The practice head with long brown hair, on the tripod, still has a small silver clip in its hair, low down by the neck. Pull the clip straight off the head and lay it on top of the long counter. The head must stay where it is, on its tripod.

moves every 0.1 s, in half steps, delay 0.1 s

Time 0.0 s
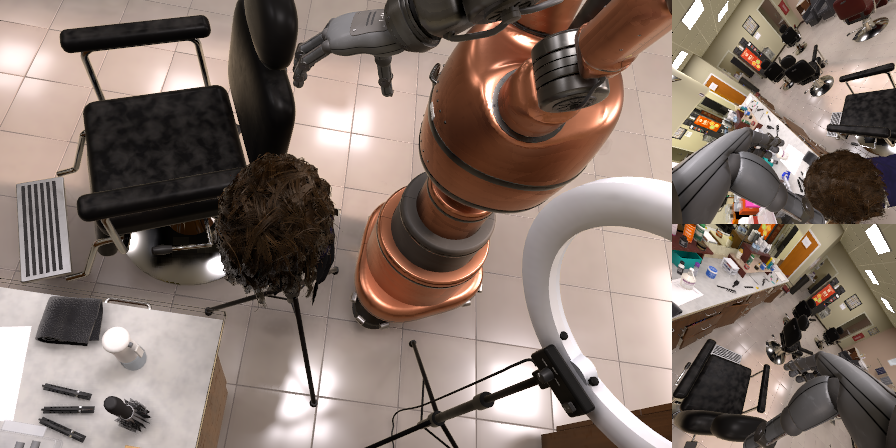C562 R512614465500600500402500522081t513490603i518589604m503590605r489590602e605584492 L521617355500600500597500478081t513510603i518411604m503411605r489410602e614581376

hold
Lm500501500
Li498500500m500516499r500509501
Li496500500m500537488r500536496
Li496500500m501548468r502554473
Li497500500m502537463r502546457
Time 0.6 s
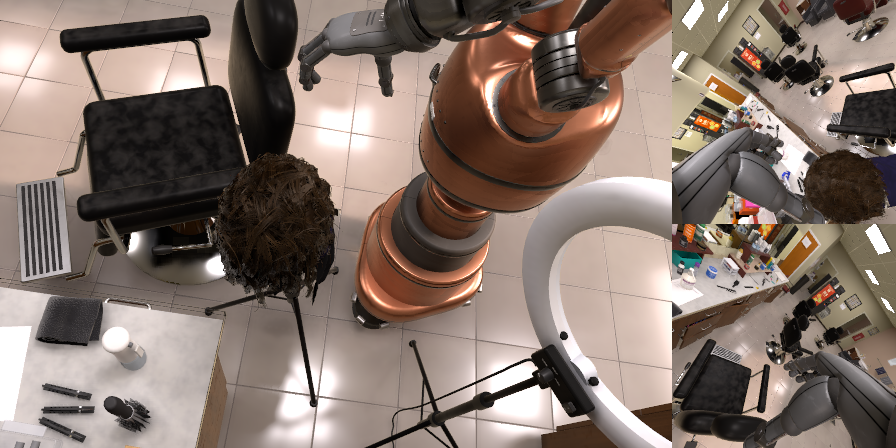C562 R512614465500600500402500522081t513490603i518589604m503590605r489590602e605584492 L521617355500600500597500478070t513510603i515411604m504446594r489444598e614581376

Lm502518471r502524461
Lm501505487
Lm500502494r500501493
Lt500499500i500501500m500500496r500499495
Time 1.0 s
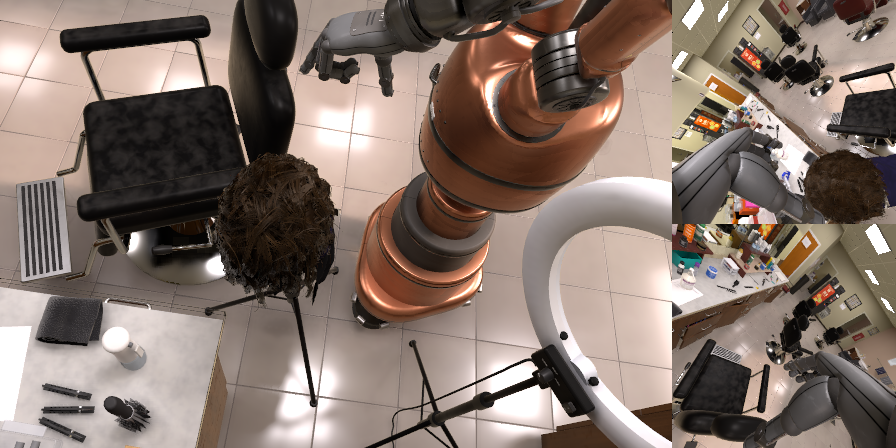C562 R512614465500600500402500522081t513490603i518589604m503590605r489590602e605584492 L521617355500600500597500478061t513511603i513411604m505464566r491467559e614581376

L505506501503496501500t500489501i500511501
L513516502505488501500t500488501i500513501
L523528503509478504500t500485501i500515501
R503498501 L528540505513470506500t500487500i500513500
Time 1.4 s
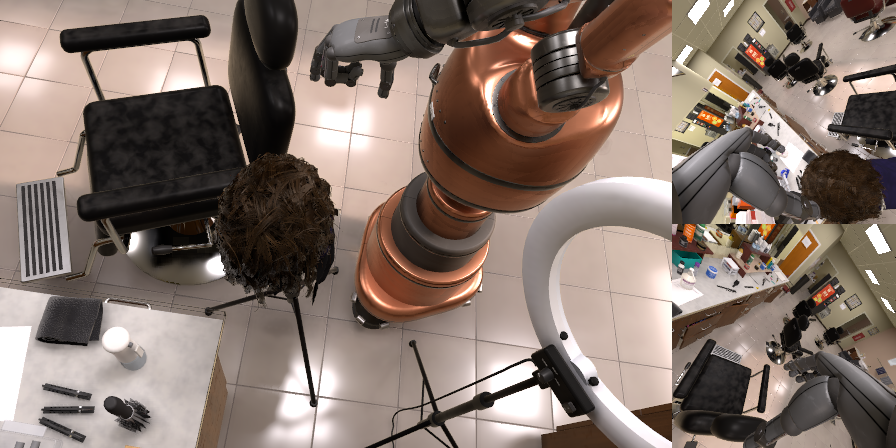C562 R512614465500600500402500522081t513490603i518589604m503590605r489590602e605584492 L523620356498600504599502487043t513499604i513424605m505463563r491466556e618581377

L536550507514464508500t500487500i500513500
L543558507517456509500t500487500i500512500
L546562508518454508500t500496500i500501500
L546564508520454507500t501487498i501513498m500500498r500500499
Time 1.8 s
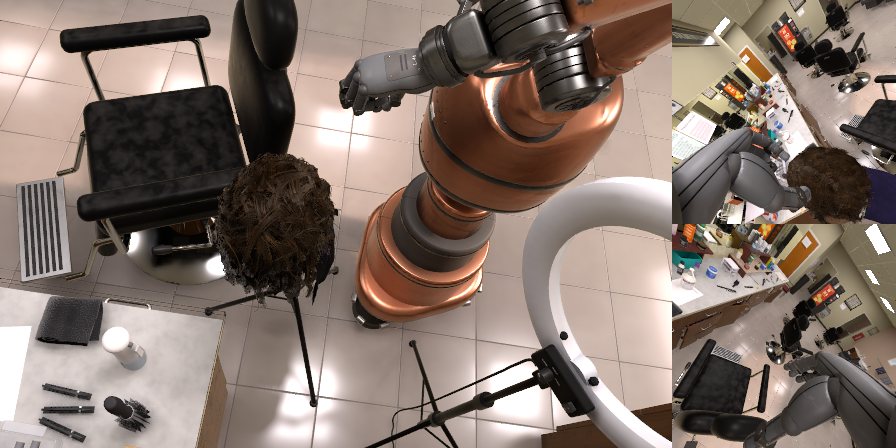C562 R512613465500600500402500522081t513490603i518589604m503590605r489590602e605584492 L532633358489598514598508519022t513485605i513437605m505463563r491466556e632580380

L544564509521454509500t500498500i499504500m500500499r501500500
L544564509518454508500t500497500
L542558508517458506500t500491498i500508498r500500499
L536550507516462507500t502473491i504526490m500500498r500500498
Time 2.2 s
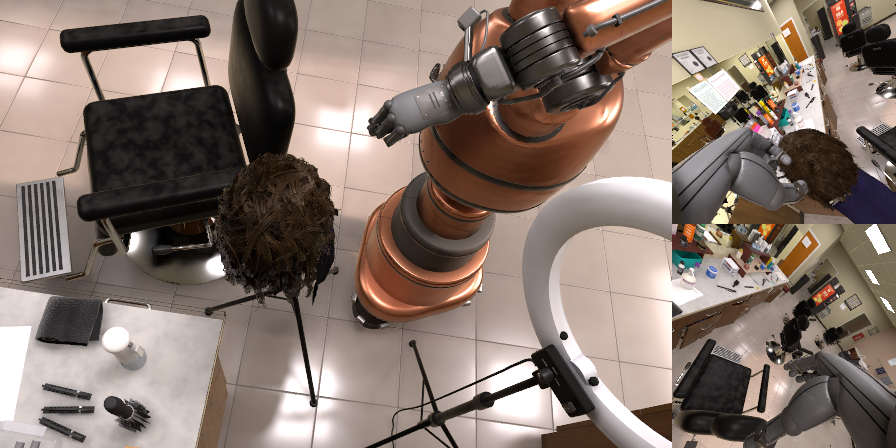C562 R512613465500600500402500522081t513490603i518589604m503590605r489590602e605584492 L541647360476594523585509552014t513480604i513443605m505463562r492466555e640580388

L528540505512470505500t499500500i500498500m500500501r499500500
L521528504508480502500t499508502r500500501
L513516502505488501500
hold
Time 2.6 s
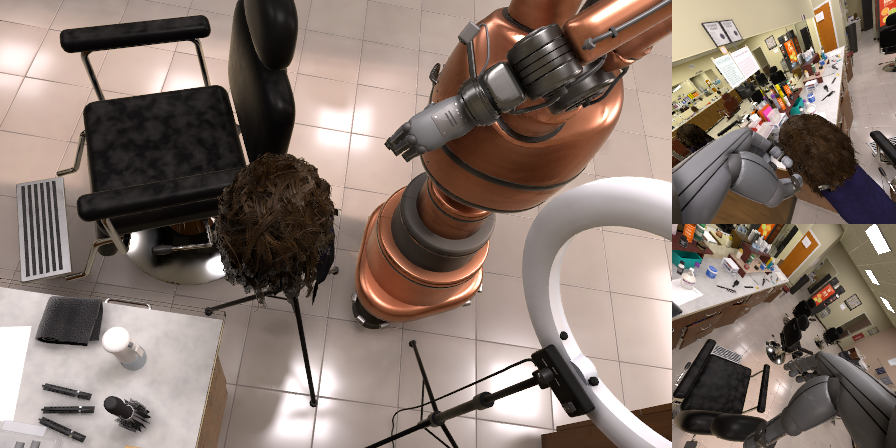C562 R512614465500600500402500522081t513490603i518589604m503590605r489590602e605584492 L545653361469592525575507566012t512478604i513443605m505463562r492466555e642579393

hold
hold
R500502500 L500504500
R500510500e500512500 L500512500e500510500
R500522500e500524500 L500522500e501524502
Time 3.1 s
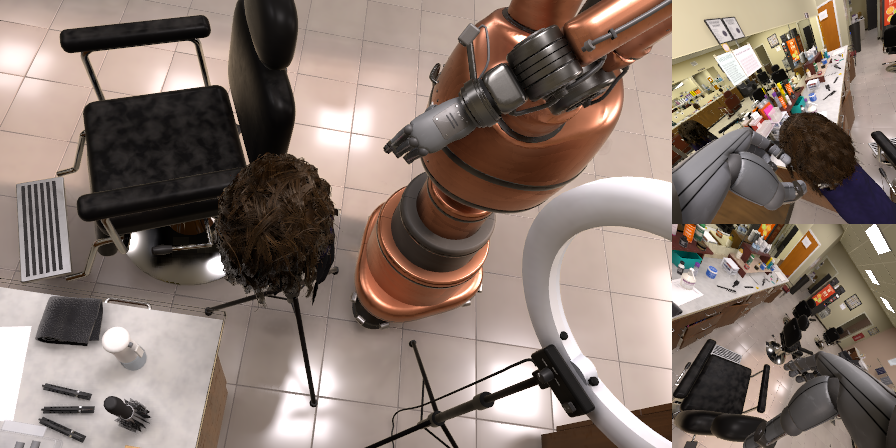C562 R512614465500600500402500522081t513490603i518589604m503590605r489590602e605585492 L545654361469592525574507566016t512480604i513441605m505463562r492466556e641580392

R500532500e500534500 L500530500e501534502
R500540500e501538502 L500538500e500538500
R500548500e503540501 L500548500e497540495
R502546499e503540501 L500548500e498540497
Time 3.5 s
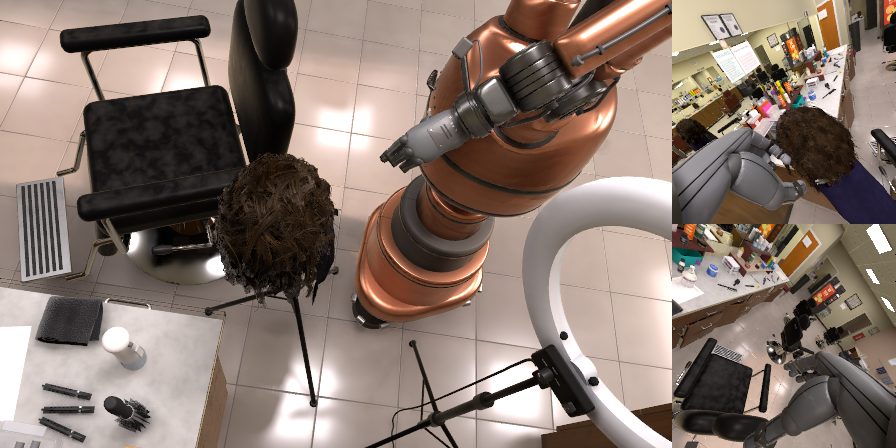C562 R512622465500600500402500522081t513490603i518589604m503590605r489590602e605593493 L545662361469592525574507566016t512480604i513441605m505463562r492466556e641588392

R502544499e501540502 L500544500e499540498
R501542502e501540502 L500542500e500540500
R501540502e500540500 L501540502e500540500
R500536500e500540500 L503536501e503540501
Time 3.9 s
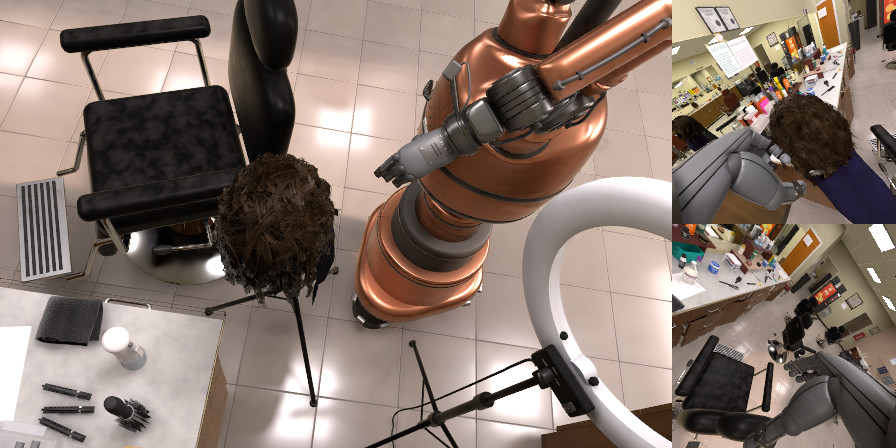C562 R512632465500600500402500522081t513490603i518589604m503590605r489590602e606602493 L545672361469592525575507566016t512480604i513441605m505463562r492466556e641597392

R500534500e499540498 L502534499e504540502
R500538500e500540500 L499538498e501540502
R502542499e500540500 L500540500e500540500
R501542502e501540502 L500542500e500540500
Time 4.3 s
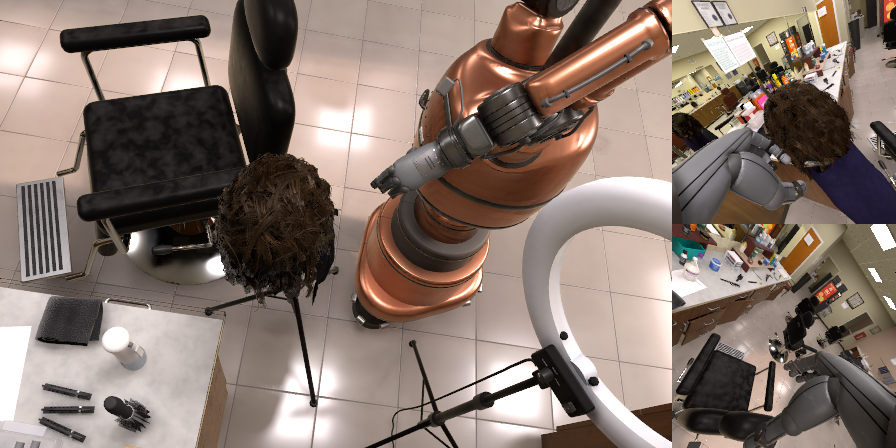C562 R512641465500600500402500522081t513490603i518589604m503590605r489590602e606611493 L545681361469592525574507566016t512480604i513441605m505463562r492466556e641606392

R501540502e500540500 L500540500e500540500
R500538500e500540500 L500538500e501540502
R500538500e499540498 L500538500e501540502
R500538500e500540500 L500538500e501540502
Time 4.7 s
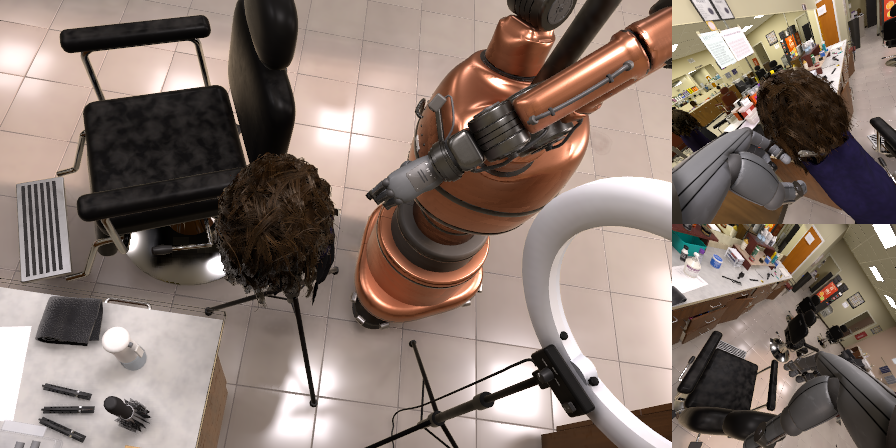C562 R512650465500600500402500522081t513490603i518589604m503590605r489590602e606620493 L545690361469592525574507566016t512480604i513441605m505463562r492466556e641615392

R502538499e500540500 L500538500e503540501
R500540500e500540500 L502540499e503540501
R500540500e500540500 L503540501e501540502
R500534500e499540498 L500534500e502540503
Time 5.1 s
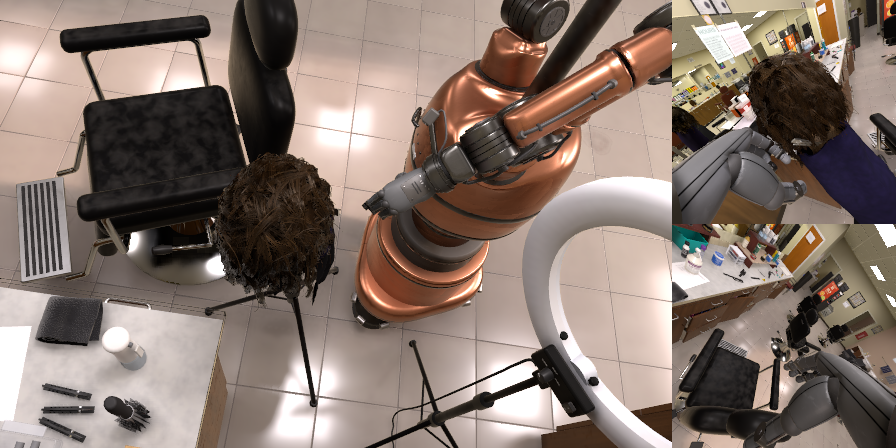C562 R512659465500600500402500522081t513490603i518589604m503590605r489590602e606629493 L545699361469592525574507566016t512480604i513441605m505463562r492466556e641624392

R501524502e498538497 L500524500e504538507
R500512500e497524499 L500512500e503524505
hold
hold
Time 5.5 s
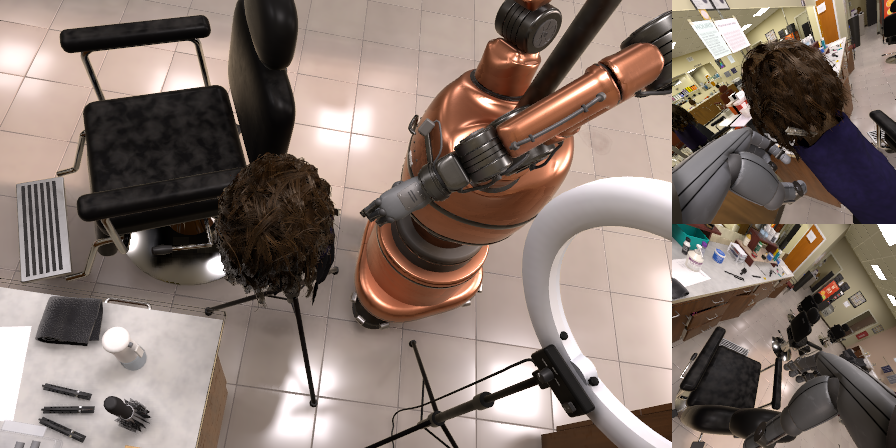C562 R512663465500600500402500522081t513490603i518589604m503590605r489590602e605634492 L545703361469592525574507566016t512480604i513441605m505463562r492466556e642629393

hold
hold
hold
L497500499506492503500
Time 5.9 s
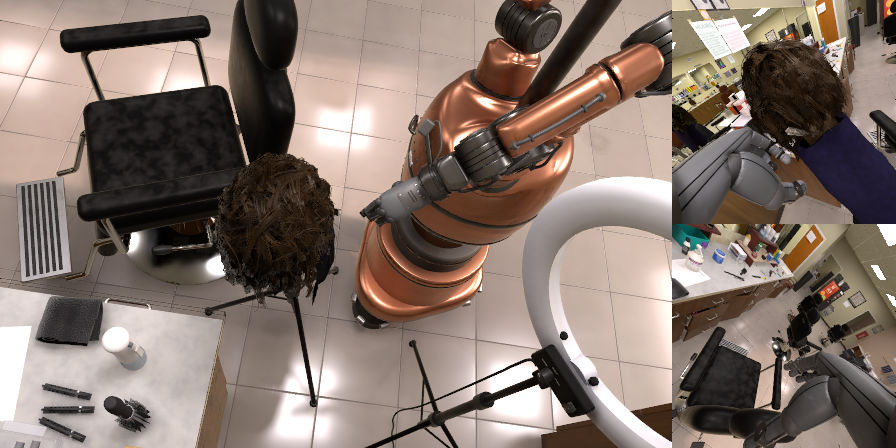C562 R512663465500600500402500522081t513490603i518589604m503590605r489590602e605634492 L545703361469592525574507566016t512480604i513441605m505463562r492466556e642629393

L496498498512484505500
L493496495520476507500
L492494493528468509500
L489494493534462510500
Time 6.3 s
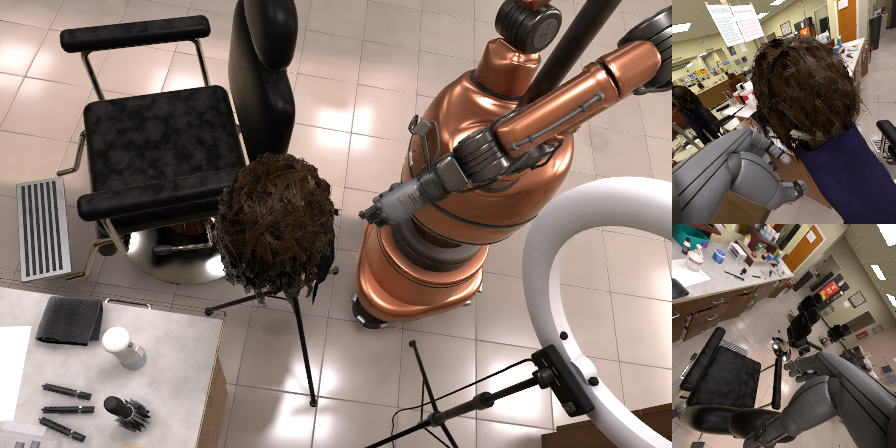C562 R512663465500600500402500522081t513490603i518589604m503590605r489590602e605634492 L543702360460586532561499579016t512480604i513441605m505463562r492466556e640629394

L491494492535456512500
L491494492537454511500
R501500502 L492496493538456513500
L492498493538456513500
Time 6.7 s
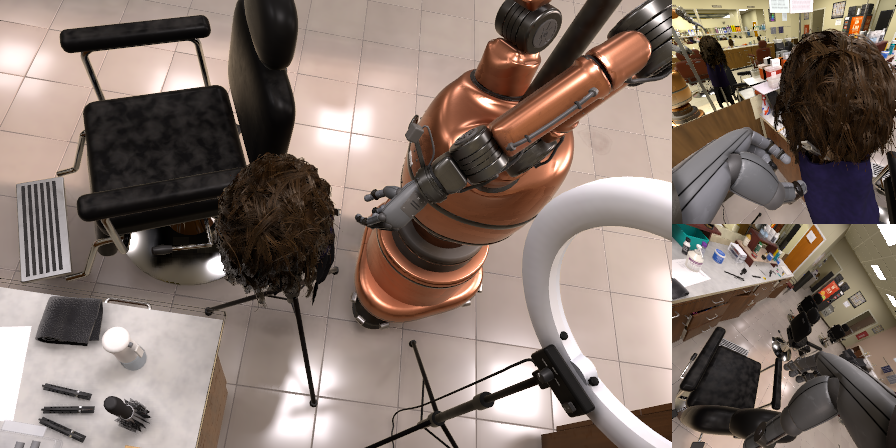C562 R512663465500600500402500522081t513490603i518589604m503590605r489590602e605634492 L540701359440571537533479592016t512480604i513441605m505463562r492466556e636627398

L494498494537454511500
L495500496537454511500
L495500496537458511500
L496500498532462511500
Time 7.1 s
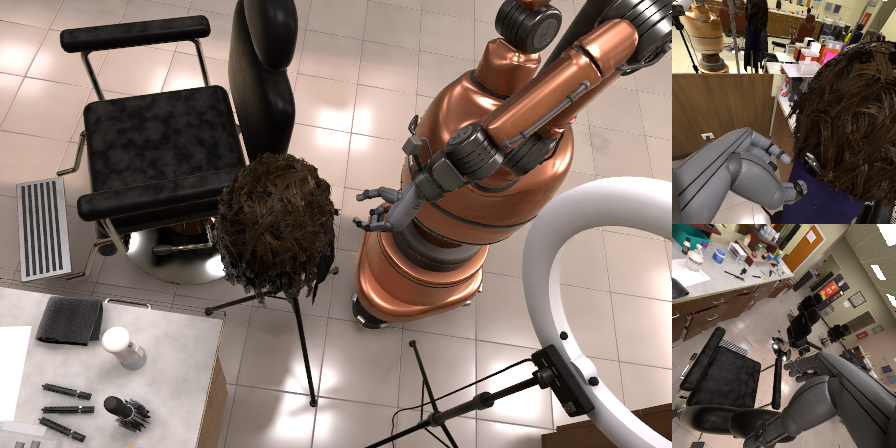C562 R512664465500600500402500522081t513490603i518589604m503590605r489590602e605634493 L538700357423555532504455589016t512480604i513441605m505463562r492466556e631626403

L498500497527466510500
L499502498522474506500
L500502500516484504500
L500500500506492503500
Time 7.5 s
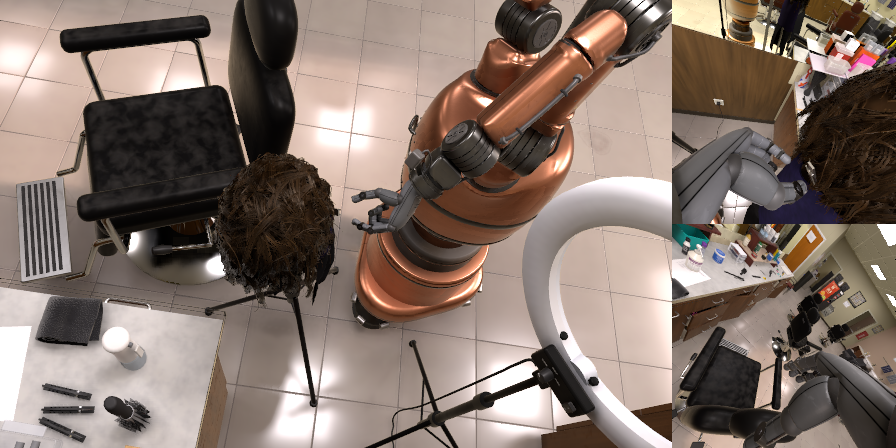C562 R512664465500600500402500522081t513490603i518589604m503590605r489590602e605634493 L538700357414545524490440579016t512480604i513441605m505463562r492466556e629626406

hold
L500500500500500500500
L500500500
hold
L493502500
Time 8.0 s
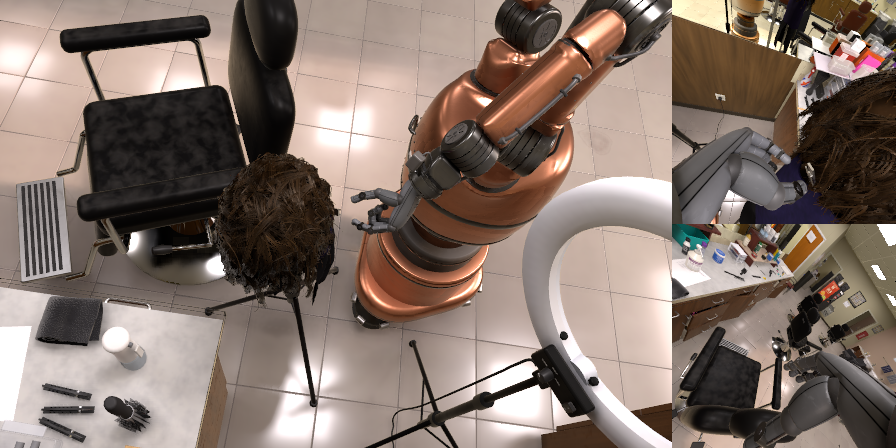C562 R512664465500600500402500522081t513490603i518589604m503590605r489590602e605634493 L537700357413545523489439579016t512480604i513441605m505463562r492466556e629626406

L482504501
L473508502
L469508502
L473506502
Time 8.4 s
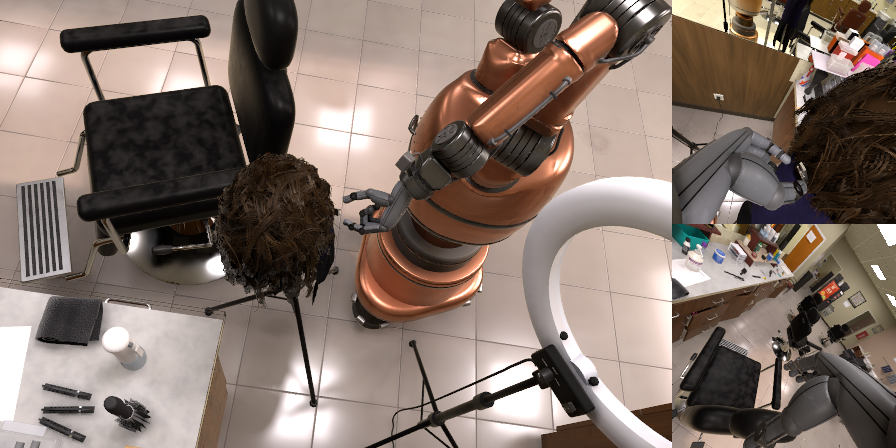C562 R512664465500600500402500522081t513490603i518589604m503590605r489590602e605634493 L532702357414545523489439579016t512480604i513441605m505463562r492466556e624626403

L480504502
L491502501500502500500
L498500501
hold
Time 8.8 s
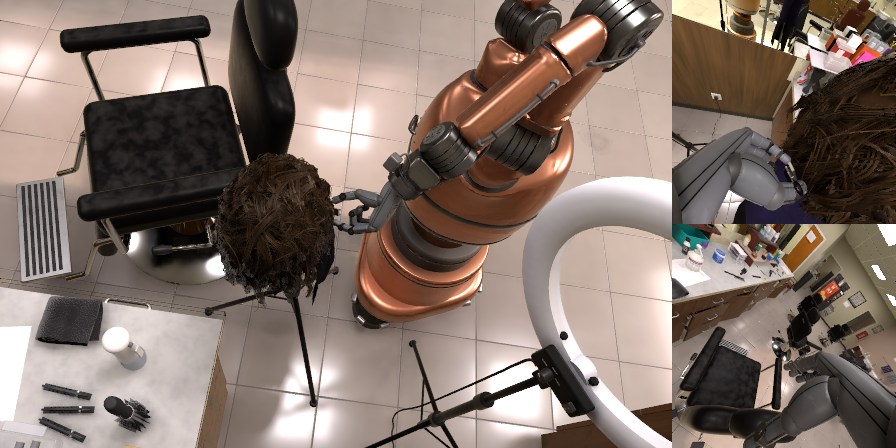C562 R512663465500600500402500522081t513490603i518589604m503590605r489590602e605634493 L529702357414545524490439579016t512480604i513441605m505463562r492466556e622626402

hold
Lt500495500i500504500
hold
Lt500495500
Lt500496500i500504500
Lt500496500i500504500
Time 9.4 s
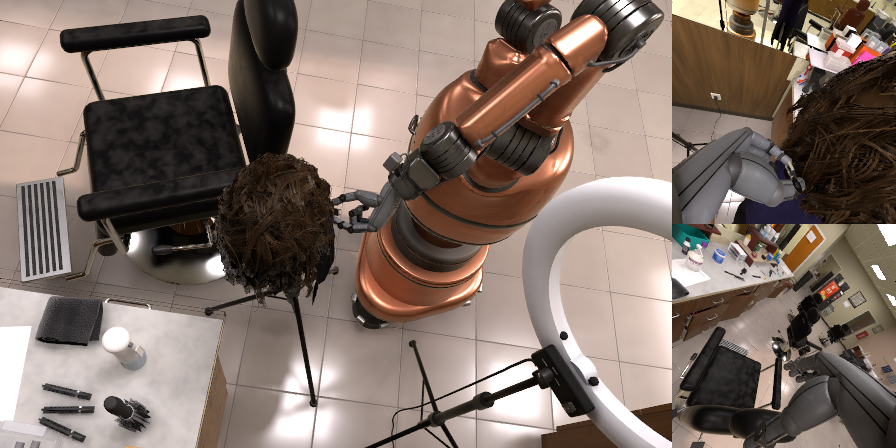C562 R512664465500600500402500522081t513490603i518589604m503590605r489590602e605634493 L530702357414545524490439579009t512476604i513445605m505463562r492466556e622626402

Lt500496500
Lt500496500i500504500
Lt500496500i500504500
Lt500496500i500504500
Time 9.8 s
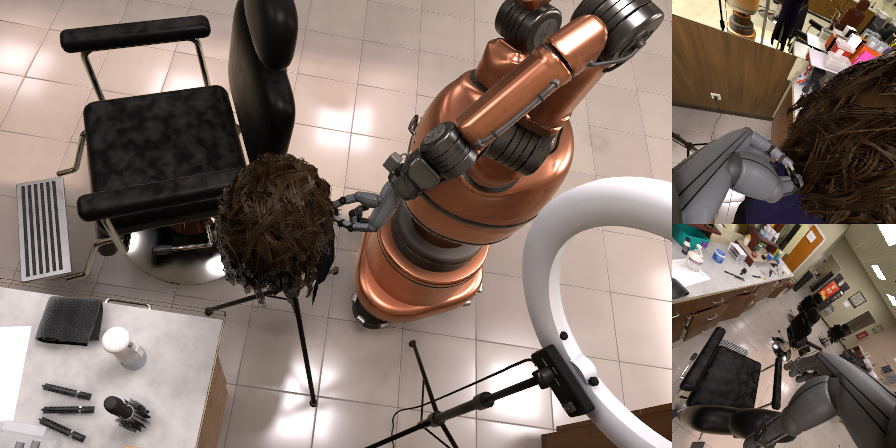C562 R512664465500600500402500522081t513490603i518589604m503590605r489590602e605634493 L530702357414545524490439579003t513471605i513449605m505463562r492466556e622626402

Lt500498499i500502499
Lt501493498i501506498m500500498r500500498
Lt501489496i502510496m500500497
Li502511496r500500497
Lt501489496i502511496m500500497
Lm500500497r500500498
Lr500500498
Lm500500497r500500498
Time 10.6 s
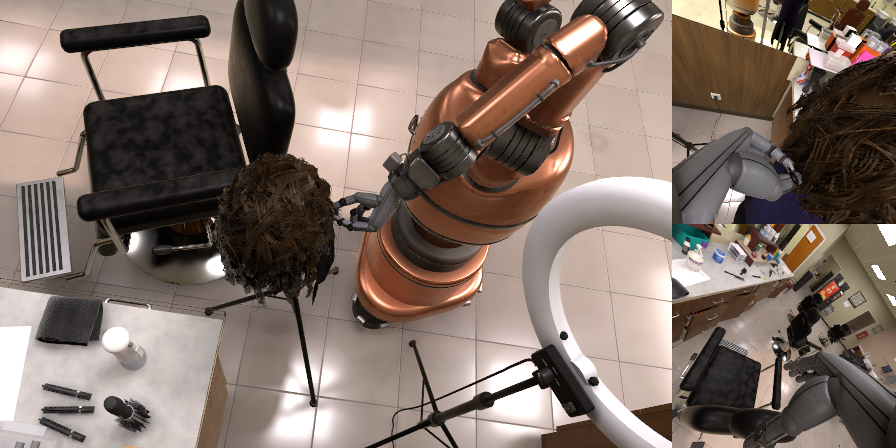C562 R512664465500600500402500522081t513490603i518589604m503590605r489590602e605634493 L529702357414545524490439579001t513470604i513450605m505463557r492466551e622626402

L502498499
L504494495m500500498r500500498
L507488492m500500498r500500498
L515482489
L518478487m500500498r500499498
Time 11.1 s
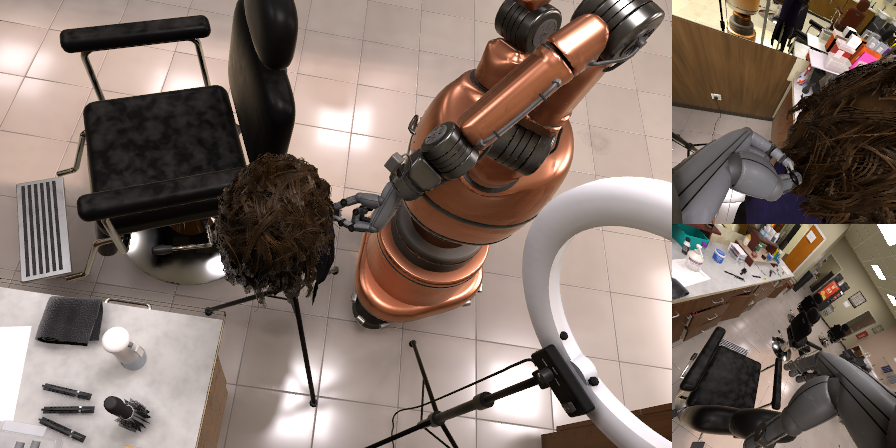C562 R512664465500600500402500522081t513490603i518589604m503590605r489590602e605634493 L531701356414545524490439579001t513470604i514450605m505463555r492466549e623626403

L521478488
L522480490
L518486492
L514492496m500499499r500499499
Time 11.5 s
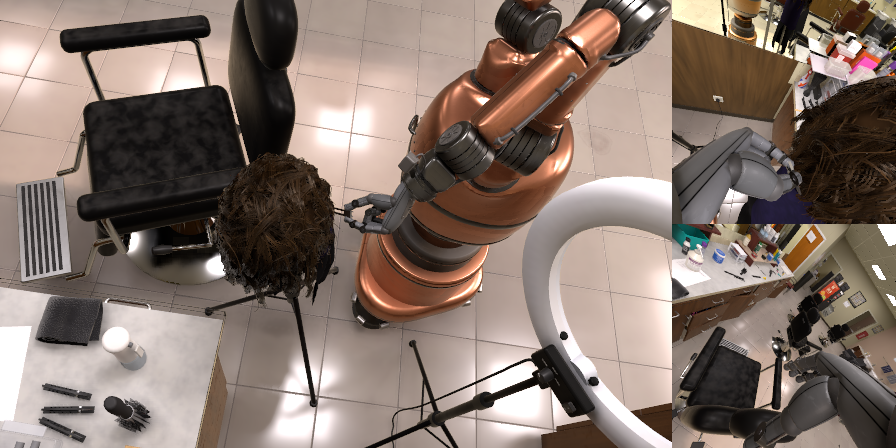C562 R512664465500600500402500522081t513490603i518589604m503590605r489590602e605634493 L535696353414545524490439579001t513470604i514450605m506463553r492465548e626626406

L508496498
hold
hold
L502508499493506495500
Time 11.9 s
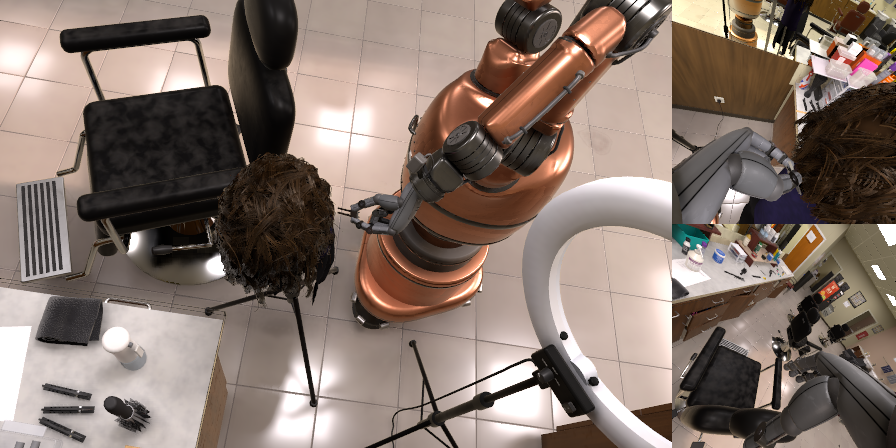C562 R512664465500600500402500522081t513490603i518589604m503590605r489590602e605634493 L537696353414545524490440579001t513470604i514450605m506462553r492464547e627626407

L503518498486512492500
L502526496478520490500
L500534493470528485500
L500544488465534483500
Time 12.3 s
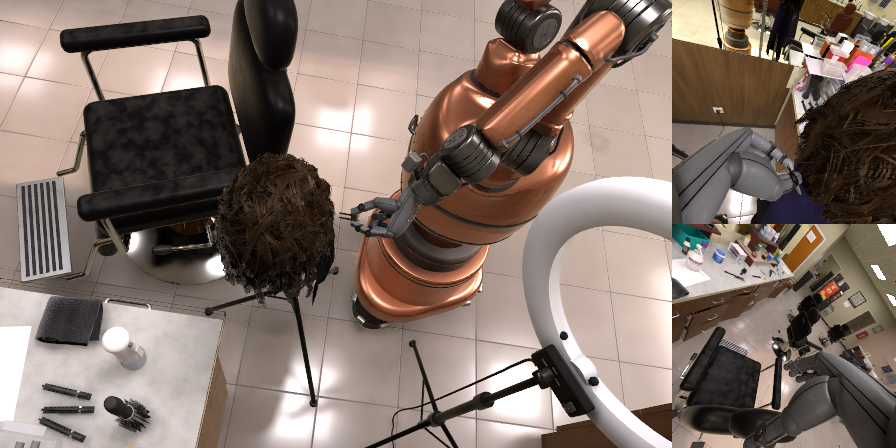C562 R512664465500600500402500522081t513490603i518589604m503590605r489590602e605634493 L537701352420554527496451587001t513470604i514450605m506462553r492464547e626626402

L497550488462538483500
L495552487461540481500
L494552485459540482500
L491554484460542484500
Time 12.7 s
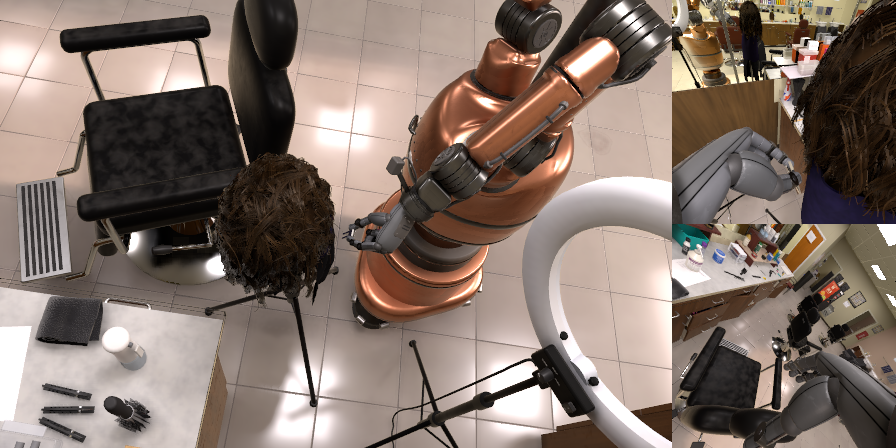C562 R512663465500600500402500522081t513490603i518589604m503590605r489590602e605634493 L537712350438573529518477596001t513470604i514450605m506462553r492464547e622627390

L486556483463542484500
L482556481463542484500
L481556479464544486500
L478558478467544487500
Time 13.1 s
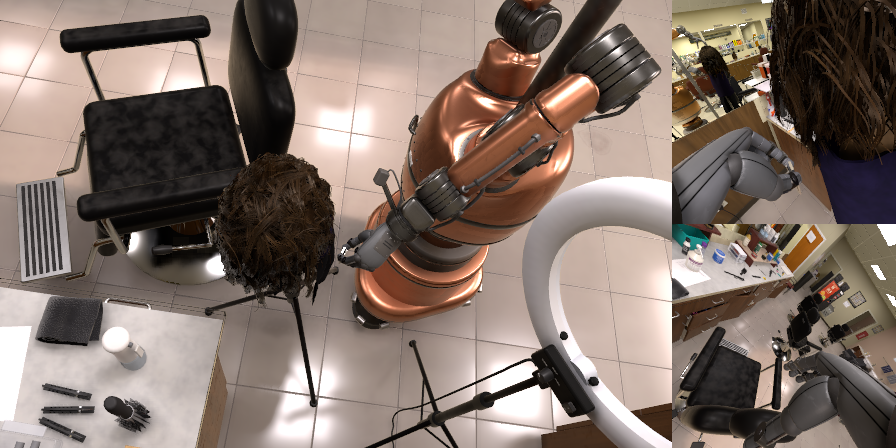C562 R512663465500600500402500522081t513490603i518589604m503590605r489590602e605634493 L534725345457587523548500588001t513470604i514450605m506462553r492464547e613631377

L475560477467544487500
L472560475465544488500
L469560474466544490500
L467562475469546490500
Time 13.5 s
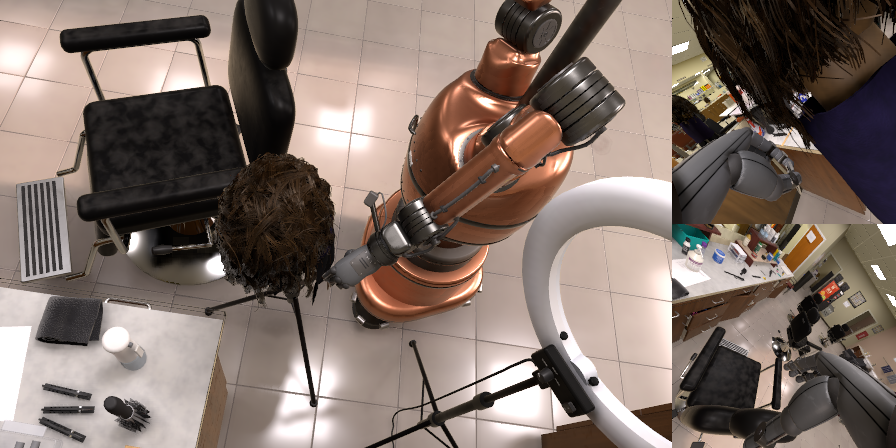C562 R512664465500600500402500522081t513490603i518589604m503590605r489590602e605634493 L528739340472595512575514564001t513470604i514450605m506462553r492464547e600639367

L464562474469546490500t502490497
L460562475468546493500
L459564473469544495500
L456564472470544496500
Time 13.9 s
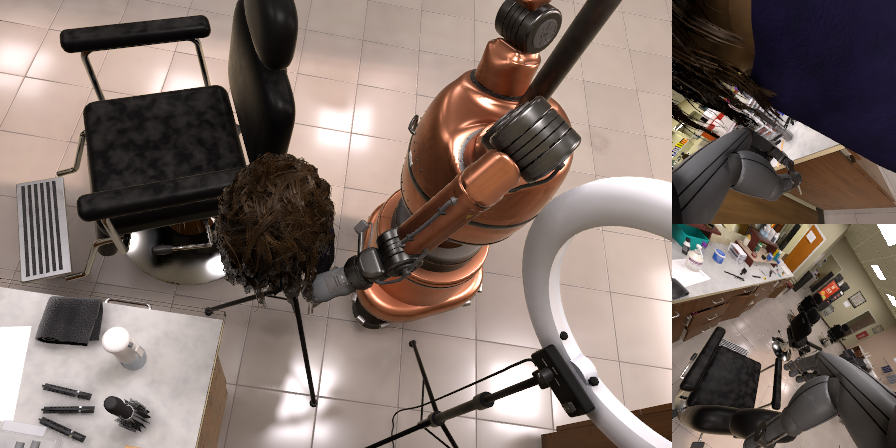C562 R512664465500600500402500522081t513490603i518589604m503590605r489590602e605634493 L520753333481598497593519530001t513470604i514450605m506462553r492464547e588651357

L453564474470544496500
L449564476471544498500
L449564476469544499500
L448564477470544501500
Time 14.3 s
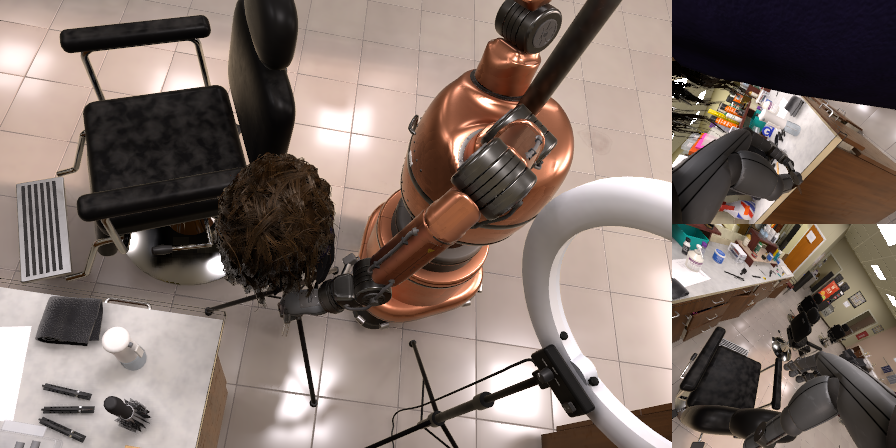C562 R512664465500600500402500522081t513490603i518589604m503590605r489590602e605634493 L509768327479596481598519492001t513470604i514450605m506462553r492464547e579666350

L444564479471542503500
L441564481471542505500
L438562485469542506500
L437562490468540509500
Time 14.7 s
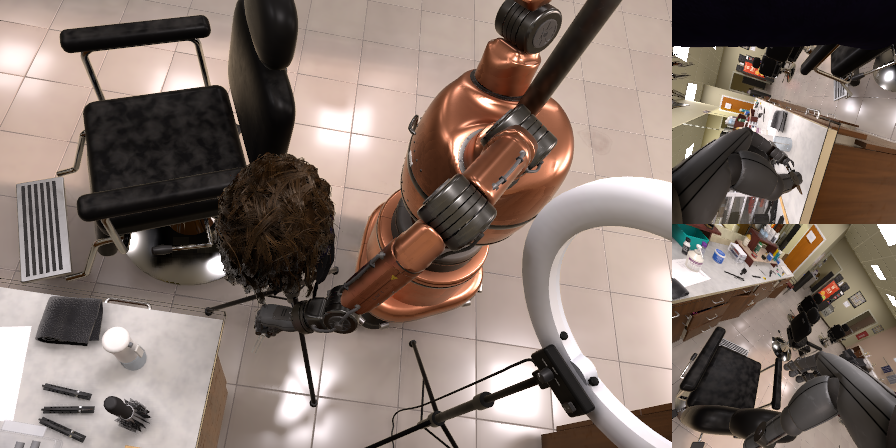C562 R512664465500600500402500522081t513490603i518589604m503590605r489590602e605634493 L496782322469590468589515456001t513470604i514450605m506462553r492464547e570685346

L434562494468536512500
L432560498467534515500
L432558502466532517500
L439550510468526516500
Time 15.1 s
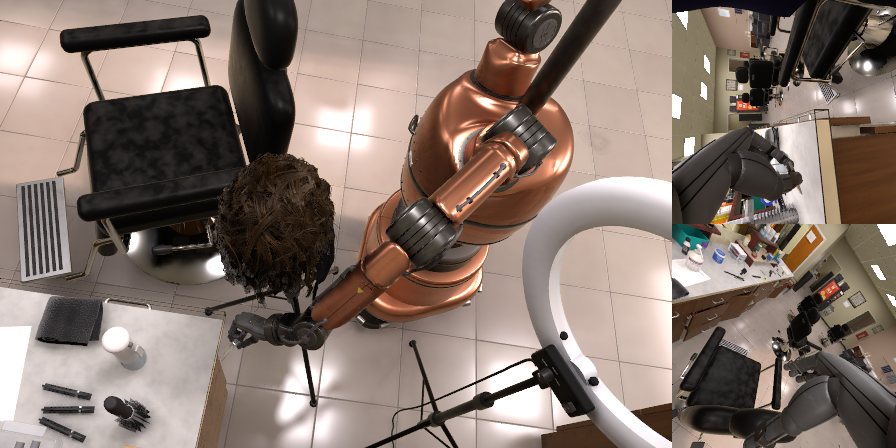C562 R512664465500600500402500522081t513490603i518589604m503590605r489590602e605634493 L481796321451577459571508430001t513470604i514450605m506462553r492464547e563708350

L447540512472520516500
L460528511478514515500
L474520511484510509500
L485508506491504505500
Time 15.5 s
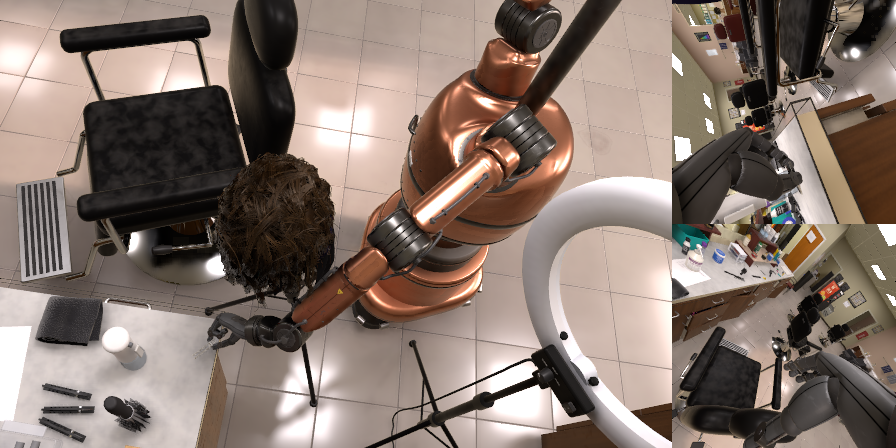C562 R512664465500600500402500522081t513490603i518589604m503590605r489590602e605634493 L470804323437563454560501420001t513470604i514450605m506462553r492464547e560724355

hold
hold
hold
hold
L500500500
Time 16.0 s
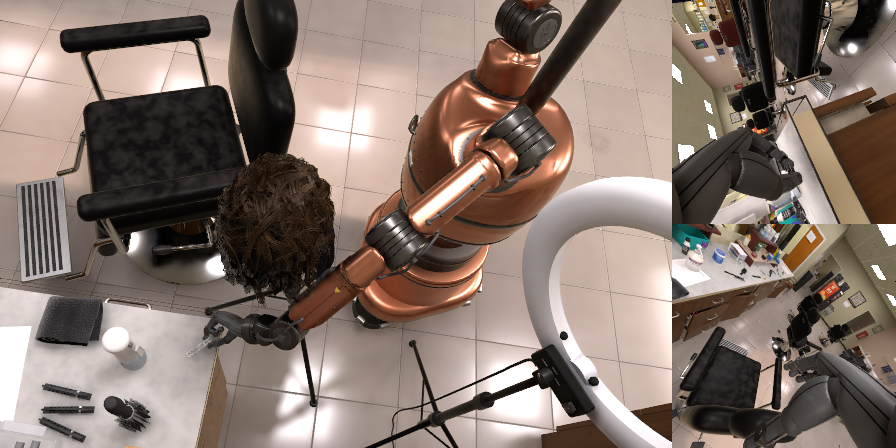C562 R512664465500600500402500522081t513490603i518589604m503590605r489590602e605634493 L469805324436561453559500419001t513470604i514450605m506462553r492464547e560725355

L500502500
L500504500
L499506498
L500506500
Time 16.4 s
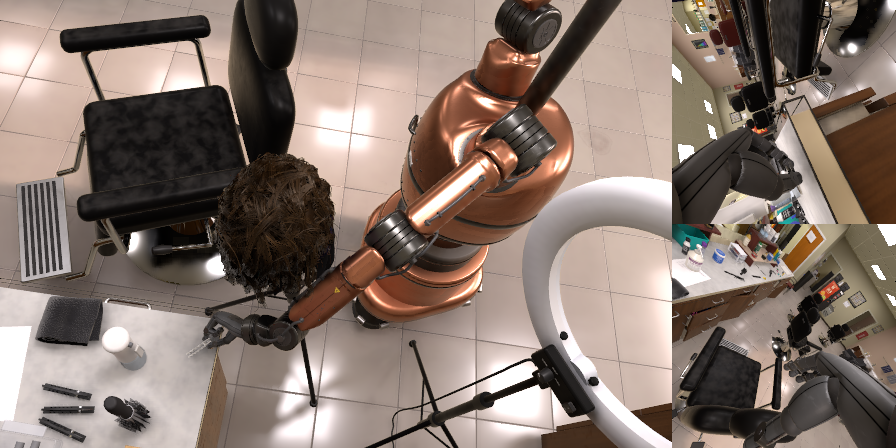C562 R512664465500600500402500522081t513490603i518589604m503590605r489590602e605634493 L468806323436561453559500419001t513470604i514450605m506462553r492464547e560727356

L498506501
L500508500
L500508500
L500508500
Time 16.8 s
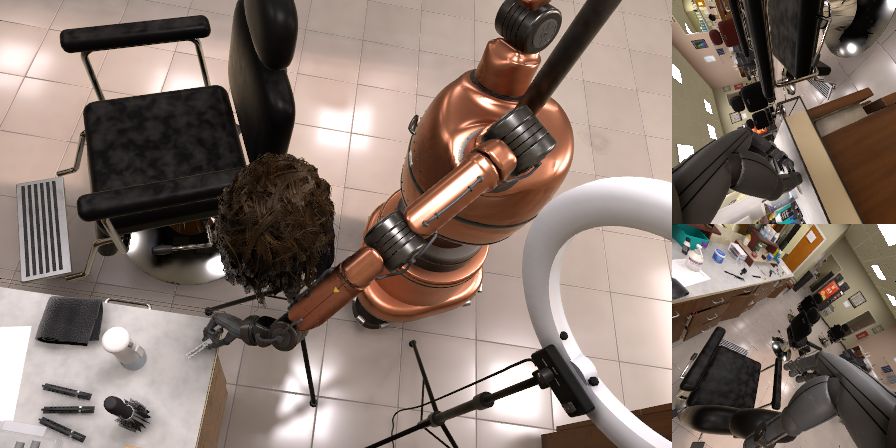C562 R512664465500600500402500522081t513490603i518589604m503590605r489590602e605634493 L468807323436561453559500420001t513470604i514450605m506462553r492464547e561730357

L500508500
L500498500
hold
hold
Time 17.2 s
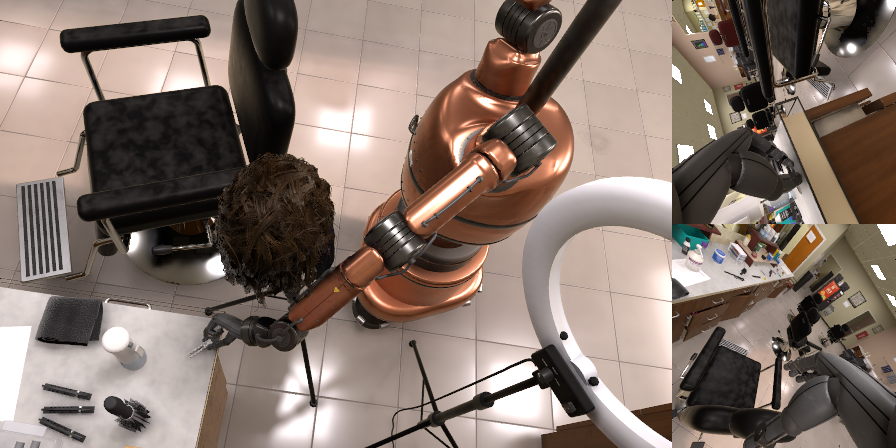C562 R512664465500600500402500522081t513490603i518589604m503590605r489590602e605634493 L468808323436561453559500420001t513470604i514450605m506462553r492464547e561730357

hold
hold
hold
Lt501492498i501507498
Lt500498499i500502499
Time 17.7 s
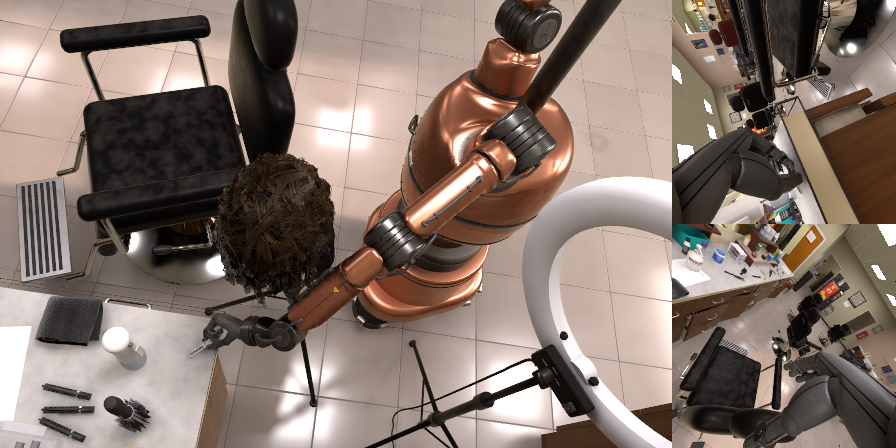C562 R512664465500600500402500522081t513490603i518589604m503590605r489590602e605634493 L468808323436561453559500420001t513470604i514450605m506462553r492464547e561730357

Lt500501500i500499500
Lt500504500i500497500
Lt500504500i500496500
Li500497500
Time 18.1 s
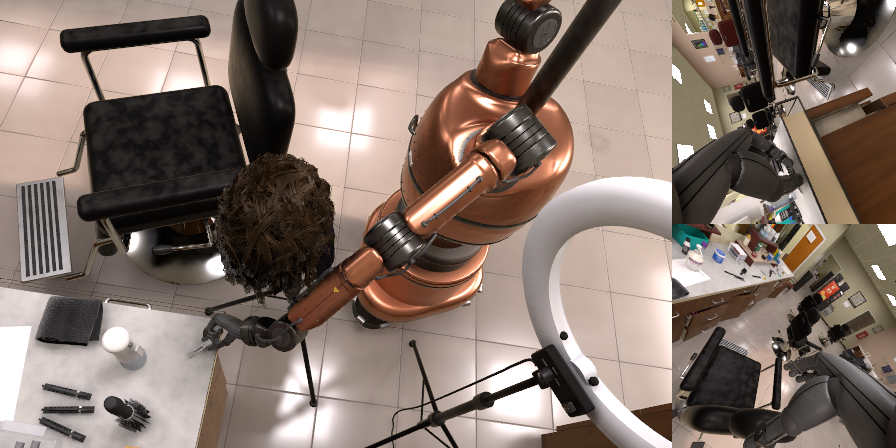C562 R512664465500600500402500522081t513490603i518589604m503590605r489590602e605634493 L468808323436561453559500420006t513473604i513447605m506462553r492464547e561730357

Lt500503500i500499500m500501503r500501503
Li500499500m500500505r500502505
L503498501t500505500i500496500m500500505r500502505
L508490502503502501500i499496500m500500503r500501505
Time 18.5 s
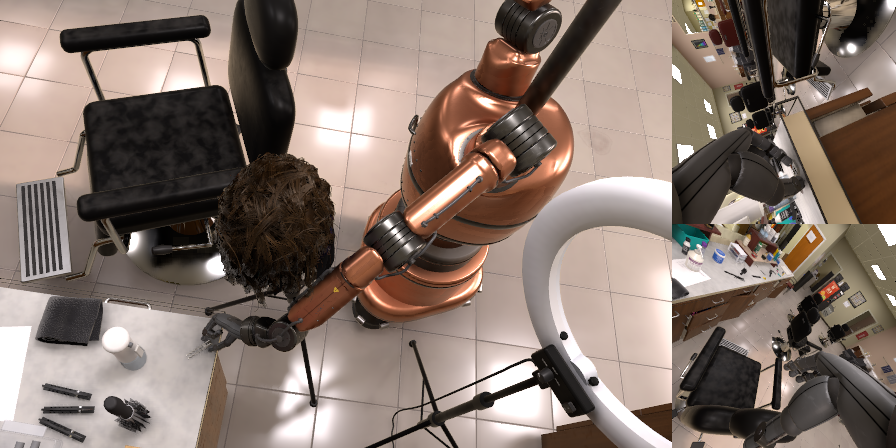C562 R512664465500600500402500522081t513490603i518589604m503590605r489590602e605634493 L468808324436561453559500420010t513476604i513445605m506462557r492466551e561730357

L515478503504504500500t500508500i499493500m500500502r500500504
L524466498504506500500t500507500i500493500m500501504
L529458490507506500500t500507500i500494500m500500502r500500502
L533452477509506499500t500508500i500493500m500501504
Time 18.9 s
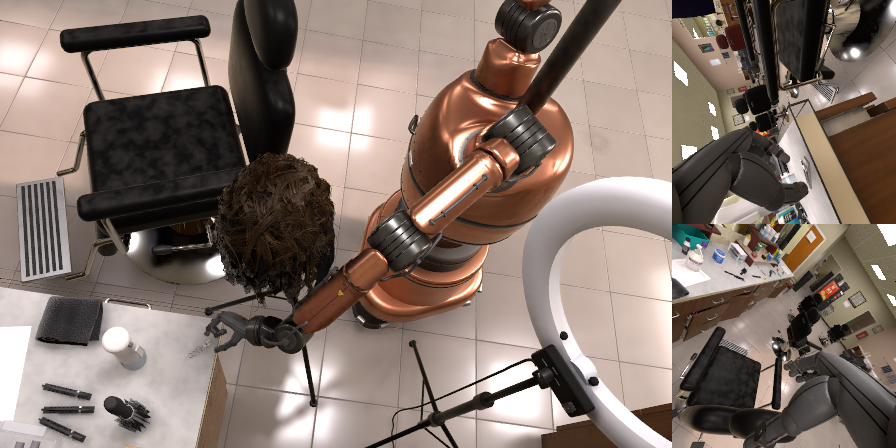C562 R512664465500600500402500522081t513490603i518589604m503590605r489590602e605634493 L473801323434562458556503417022t513484604i513437605m506463560r492466555e562719352

L533448469509508499500i500494500
L530454471509508499500t500509500i500491500
L526462478507506500500t500505500i500495500
L521470488507504500500t500508500i500493500
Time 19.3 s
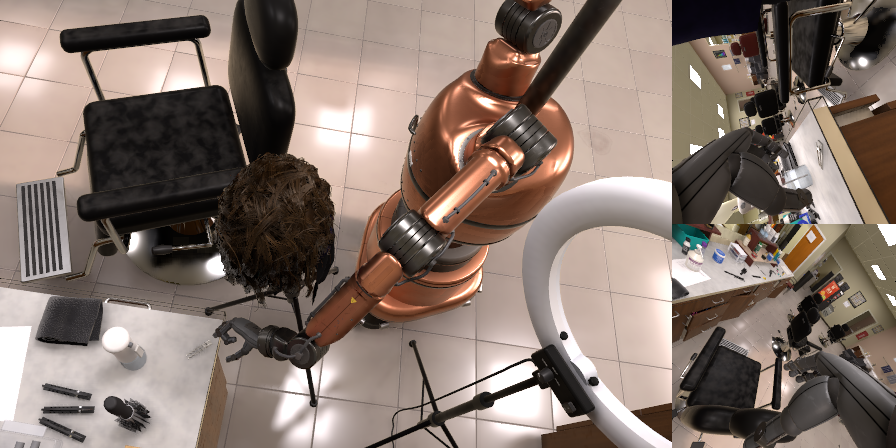C562 R512664465500600500402500522081t513490603i518589604m503590605r489590602e605634493 L479791317432565465552508415034t513493605i513428605m506464563r492466555e565711347

L515478494504504500500t500505500i500495500
L508488498
hold
hold
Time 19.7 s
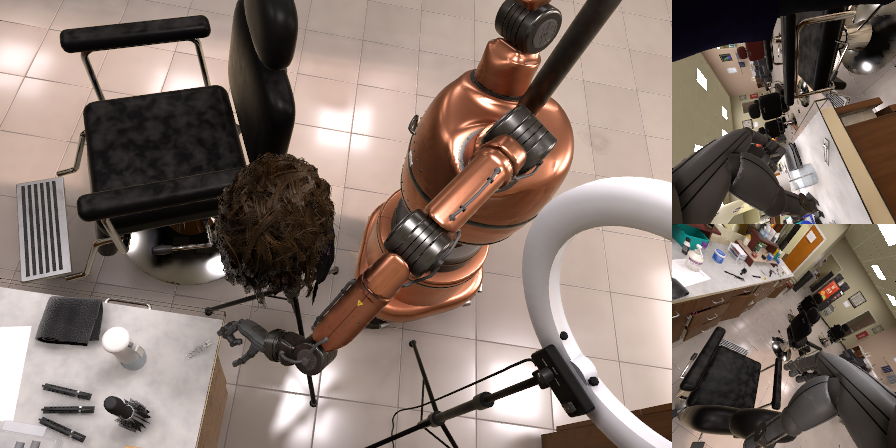C562 R512664465500600500402500522081t513490603i518589604m503590605r489590602e605634493 L481788317432565467550510414041t513497605i513424605m506464563r492466555e566708346

hold
hold
hold
hold
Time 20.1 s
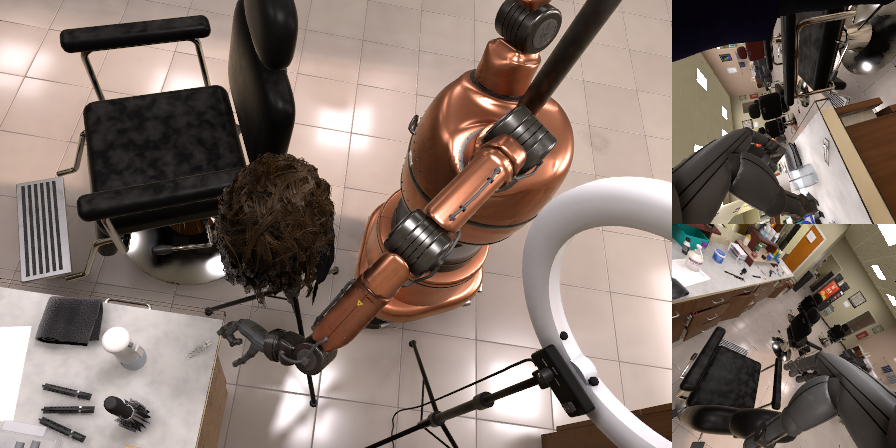C562 R512664465500600500402500522081t513490603i518589604m503590605r489590602e605634493 L481788317432565467550510414041t513498605i513424605m506464563r492466555e566708346

hold
hold
hold
hold
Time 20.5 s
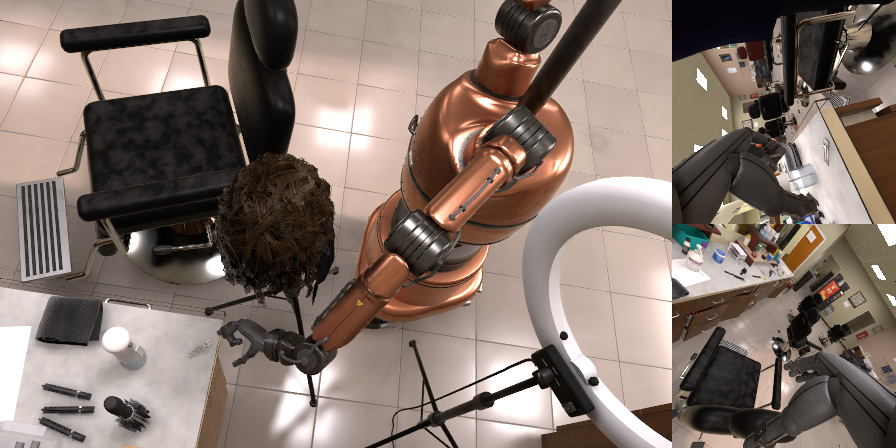C562 R512664465500600500402500522081t513490603i518589604m503590605r489590602e605634493 L481788317432565467550510414041t513498605i513424605m506464563r492466555e566708346

done
